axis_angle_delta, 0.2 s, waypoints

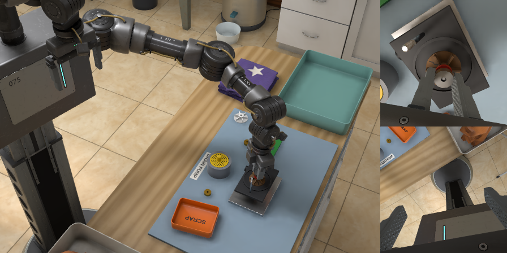R 314 37 1473, 0 0 -100, 0 -100 0, 110. L 591 471 959, 0 0 -100, 91 -42 0, 25. Base. Camera 1213 -418 2281, -51 47 -72, 69 73 -1

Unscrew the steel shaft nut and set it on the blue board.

right position: 0.0 0.0 0.0
left position: 0.0 0.0 0.0; rotation: 0.01 0.00 -1.00 29.4; gripper: 4.0
base: 0.0 0.0 0.0
